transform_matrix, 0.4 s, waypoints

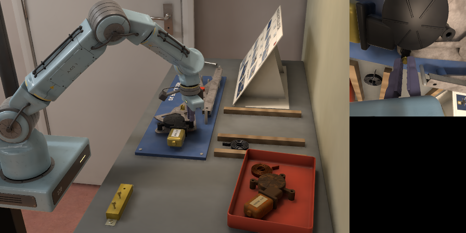R 535 284 57, 0 0 -100, -51 86 0, 9. Base. Camera 768 -1007 727, -19 87 -46, 98 20 -4
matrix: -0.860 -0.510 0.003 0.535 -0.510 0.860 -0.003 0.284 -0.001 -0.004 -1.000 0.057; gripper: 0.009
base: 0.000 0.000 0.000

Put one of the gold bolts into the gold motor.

matrix: -0.926 0.377 0.002 0.539 0.377 0.926 -0.002 0.284 -0.003 -0.001 -1.000 0.055; gripper: 0.000
